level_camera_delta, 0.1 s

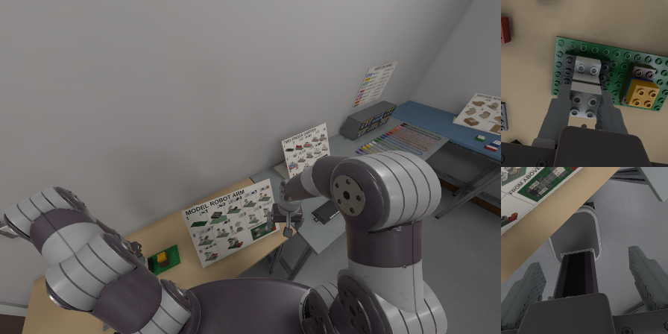R 124 605 303, 0 100 0, 100 0 1, 94. L -478 783 230, 0 100 0, 88 0 47, 30. Base. Camera 873, 0 69 72, 100 0 0

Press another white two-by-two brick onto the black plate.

R500500500500500500500 L500501501500500500519 B500500500
